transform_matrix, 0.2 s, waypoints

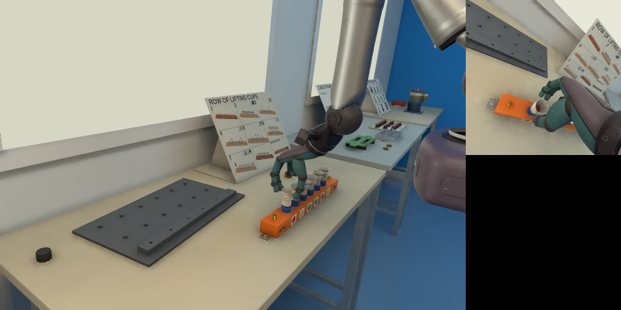R 428 -18 92, 0 0 -100, 96 -27 0, 43, tips 15 18 124, 24 76 126, 6 76 125, -10 41 60, -22 41 54. Base. Camera 129 728 418, 51 -81 -29, -84 -55 6
matrix: 0.271 0.963 0.003 0.428 0.963 -0.271 -0.002 -0.018 -0.001 0.003 -1.000 0.092; gripper: 0.043; thumb: 0.015 0.018 0.124; index: 0.024 0.076 0.126; middle: 0.006 0.076 0.125; ring: -0.010 0.041 0.060; little: -0.022 0.041 0.054
base: 0.000 0.000 0.000

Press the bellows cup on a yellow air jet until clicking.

matrix: 0.329 0.944 0.003 0.427 0.944 -0.329 0.006 -0.029 0.007 0.000 -1.000 0.138; ring: -0.010 0.041 0.064; little: -0.021 0.039 0.058
